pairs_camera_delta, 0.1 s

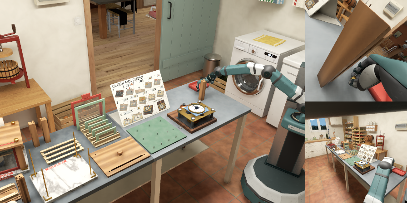R 390 -80 2332, -4 86 51, -85 -30 43, 8, tips 15 34 124, 22 56 126, 4 58 126. Base. Camera 1186, 3 -85 -53

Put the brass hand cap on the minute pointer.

position x=+25 y=-24 z=-14 rotation rx=+0.0 ry=+0.7 rz=+0.4 grip=-8 thumb thumb_x=+0 thumb_y=+5 thumb_z=-1 index index_x=+0 index_y=-2 index_z=-1 middle middle_x=+0 middle_y=-2 middle_z=-1 | base forward=+0 left=+0 turn_left=+0.0
